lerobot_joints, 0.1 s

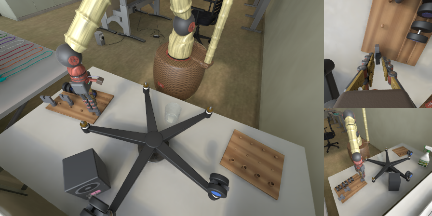R joints 2 27 30 77 0 47 41, 672 -26 91, -1 0 -100, -69 -72 0, 20. Torso joints 184. Base. Camera 790 539 679, -48 -41 -78, -70 71 6
{"j1.pos": 2.4, "j2.pos": 26.7, "j3.pos": 29.6, "j4.pos": 77.1, "j5.pos": 0.1, "j6.pos": 46.7, "j7.pos": 41.2, "grip.pos": 16, "t1.pos": 183.8, "forward.pos": 0.0, "left.pos": 0.0, "turn_left.pos": 0.0}

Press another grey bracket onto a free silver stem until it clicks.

{"j1.pos": 2.3, "j2.pos": 28.2, "j3.pos": 30.5, "j4.pos": 76.7, "j5.pos": 0.1, "j6.pos": 44.5, "j7.pos": 41.2, "grip.pos": 15, "t1.pos": 183.7, "forward.pos": 0.1, "left.pos": -0.1, "turn_left.pos": 0.0}
